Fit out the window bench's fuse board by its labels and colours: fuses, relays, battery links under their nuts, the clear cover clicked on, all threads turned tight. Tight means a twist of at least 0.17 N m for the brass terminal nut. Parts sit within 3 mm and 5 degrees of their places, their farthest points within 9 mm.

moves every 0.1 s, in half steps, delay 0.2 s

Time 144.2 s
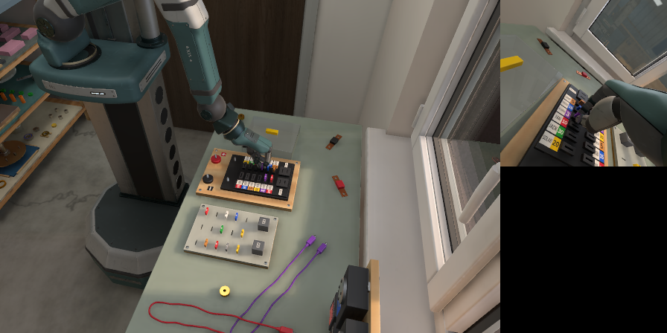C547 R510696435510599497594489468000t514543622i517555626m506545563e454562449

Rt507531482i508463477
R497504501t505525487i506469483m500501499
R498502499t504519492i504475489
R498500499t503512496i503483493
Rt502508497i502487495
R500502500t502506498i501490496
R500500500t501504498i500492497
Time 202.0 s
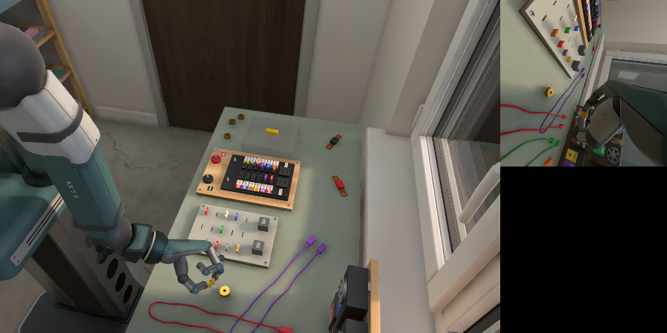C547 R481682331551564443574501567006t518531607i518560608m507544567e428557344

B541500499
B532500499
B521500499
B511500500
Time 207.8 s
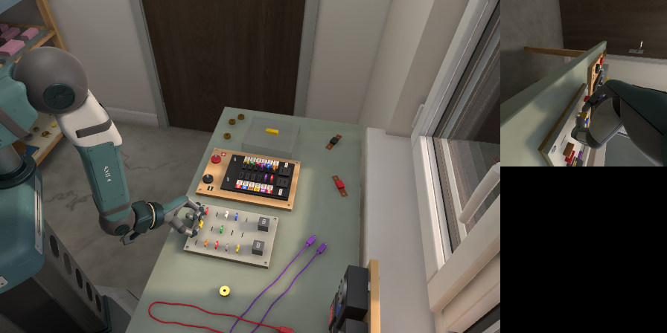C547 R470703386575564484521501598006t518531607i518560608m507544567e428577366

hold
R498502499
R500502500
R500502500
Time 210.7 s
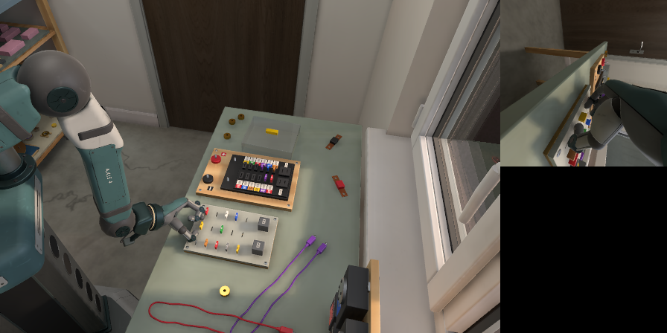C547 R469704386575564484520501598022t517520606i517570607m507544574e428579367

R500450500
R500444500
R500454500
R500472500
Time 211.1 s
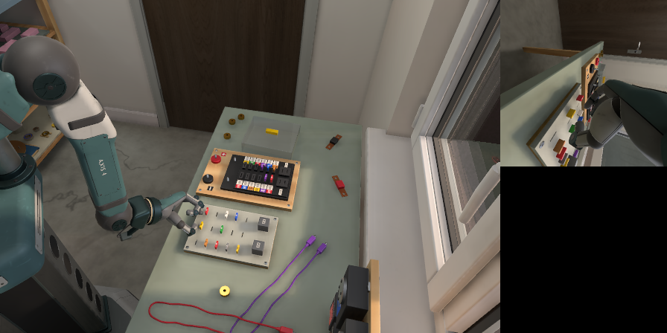C547 R469697386575564484520501598018t517524606i517570607m507544574e426571365

R500486500
hold
hold
hold
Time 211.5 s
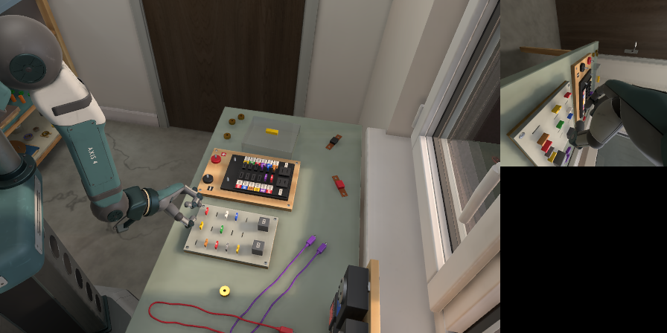C547 R469690386575564484520501598017t517524606i517570607m507544574e423564364

Rt500500502i500501503
Rt501494509i499508511
Rt502482517i498521517
Rt500470515i499528513
Rt500471508i500523505
Rt498481501i501515499
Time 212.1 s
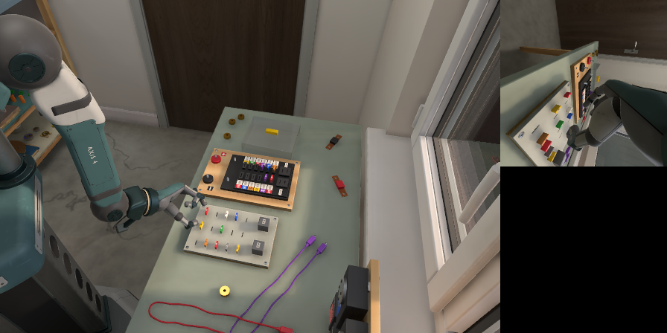C547 R469690386575564484520501598036t519513620i515585623m507544574e423564364

Rt497491499i500507499
hold
hold
hold
R501486498499500502500t500511502i500488502
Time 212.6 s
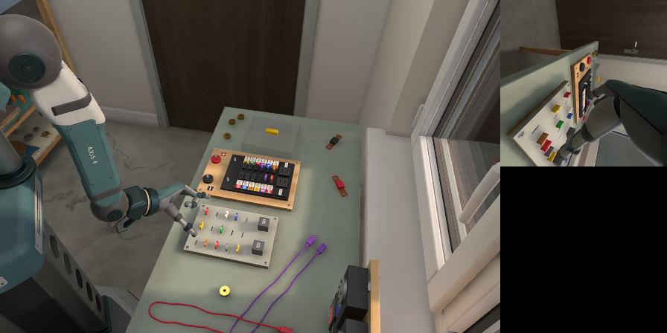C547 R469690386575564484520501598072t515488623i515606624m507544574e423564364

R503474497500504504500t500517502
R507476490505512513500t500515501i500485501
R512484481510518522500t500510500i500489500
R518490479510524526500t500509500i500489500
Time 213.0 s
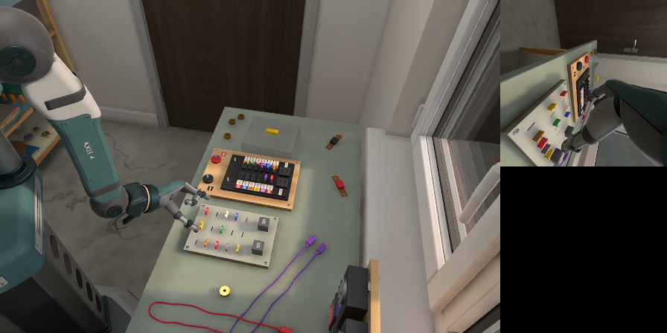C547 R470686386573567483522501597054t515500625i515595626m507544574e422561363

R517494481511524525500t500512500i500489500
R517496481512524523500t500511500i500489500
R517498481514526523500t500509500i500489500
R515498480515528522500t500508500i500488500
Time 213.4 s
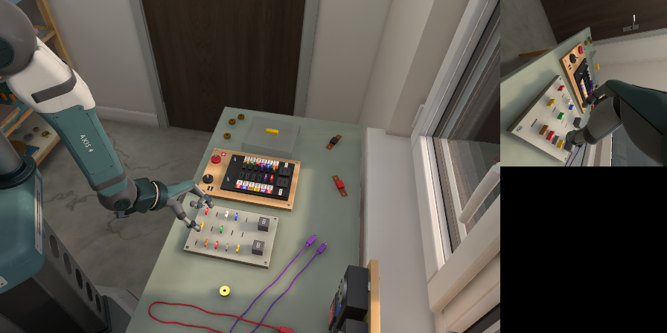C547 R472685381556580478539498592034t515513625i515580626m507544574e421555358

R515498480515528520500t500509500i500487500
R515496480516528518500t500511500i500494500m499500501
R515496480514528517500t500511500i500493500
R512498481515528515500t501512497i502486496m500500499
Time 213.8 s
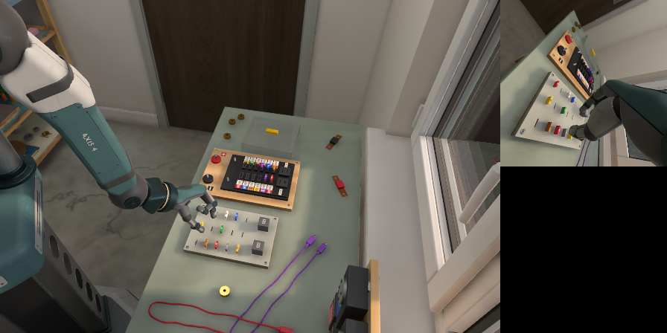C547 R475685377538590478557496582017t515523625i515566626m507544574e421552354

R512500481518530514500t500504499i500497499m500500501
R513500480519530512500i500501500m500500501
R513498480517528512500m500500501
R513498480517528512500
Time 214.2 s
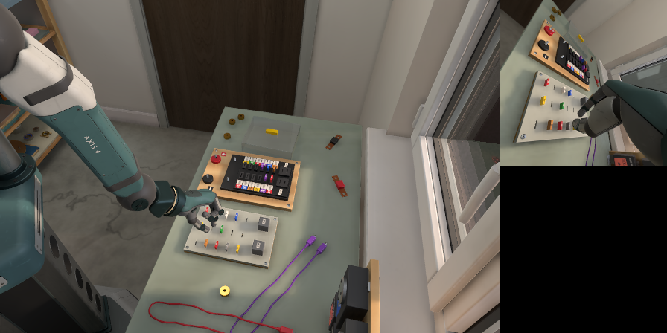C547 R477685374523596483574494567001t516534623i516557624m506543574e422551350

R512498481519530511500
R511500481520530509500
R511500481519530506500
R508500482517524505500
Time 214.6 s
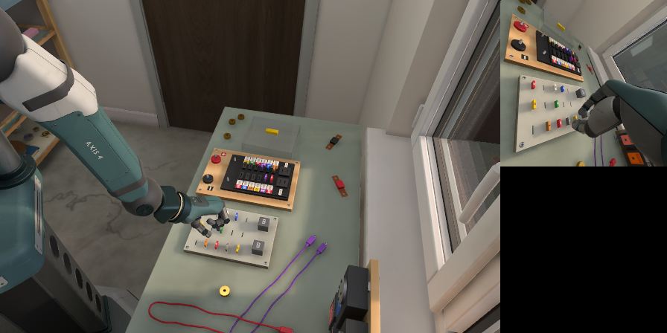C547 R480685370512599493587493548005t515532624i516561625m506544575e423551347

R506500485512520503500
R504500491506510501500
hold
R500500500500500500500
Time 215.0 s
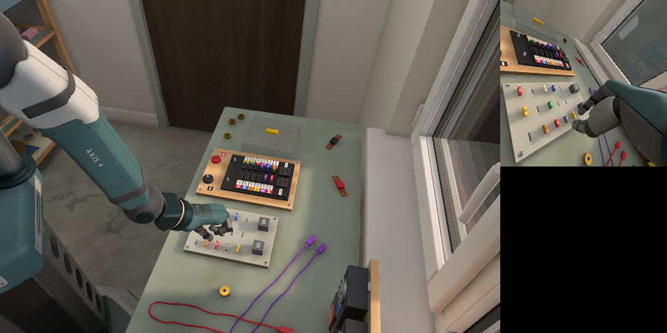C547 R481685367508600502594491532005t515532624i516561625m506544575e424551345

hold
R499500497
B500500494
R500498500 B500500482
R501498498 B500500467
B500500454
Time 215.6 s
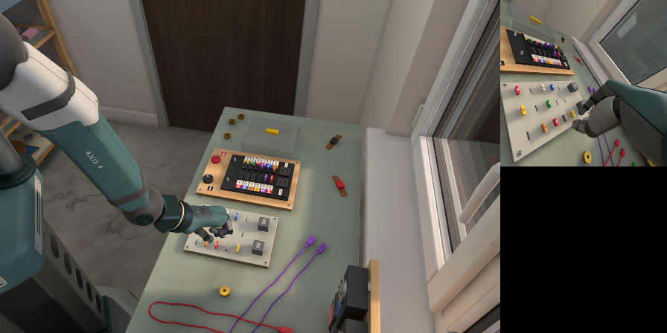C547 R482685364509600502595491530005t515532624i516561625m506544575e424551343

B500500443
B500500435
R501500498 B500500429
B500500425
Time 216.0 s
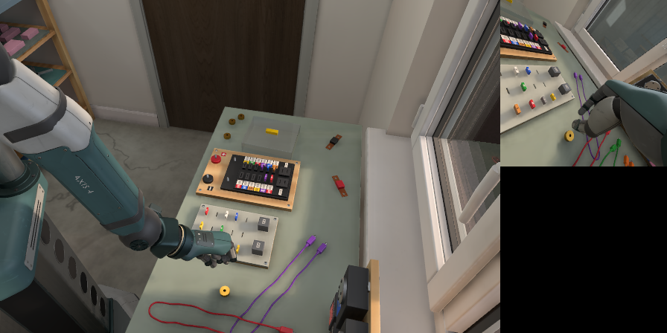C547 R484685346509600501598491517005t515532624i516561625m506544575e425551335

B500500424
B500500426
B500500430
B500500436
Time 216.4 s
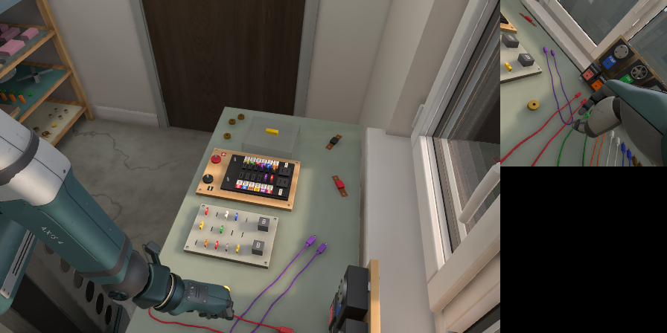C547 R484685317509600499599491494005t515532624i516561625m506544575e423551319

B500500445
B500500456
R499500502 B500500468
B500500482
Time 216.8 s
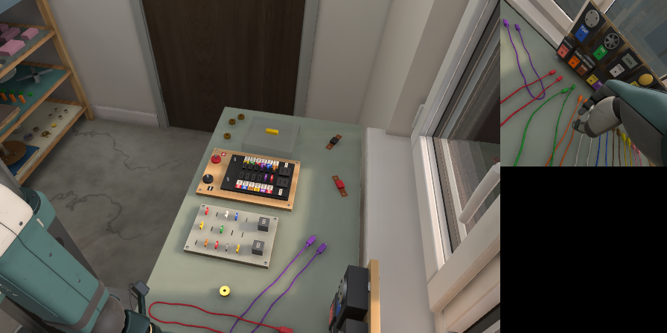C547 R478685294508600498597491476005t515532624i516561625m506544575e418551306

B498500494
R499500502 B492500500
B481500501
R501498503 B469500501
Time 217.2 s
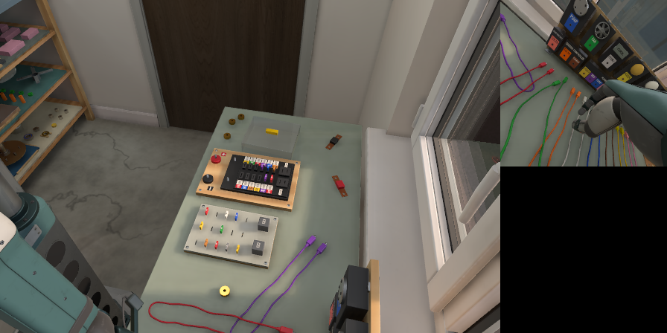C547 R476685289508600497596491472005t515532624i516561625m506544575e416551302

B458500501
B449500500
B442500500
B437500500
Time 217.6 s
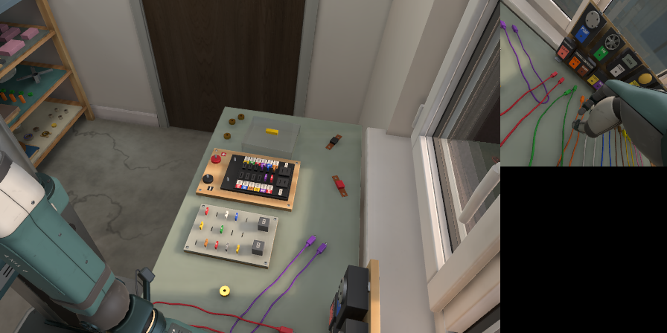C547 R479685303508600497596491472005t515532624i516561625m506544575e419551314

B434500501
B433500501
B434500501
B437500500
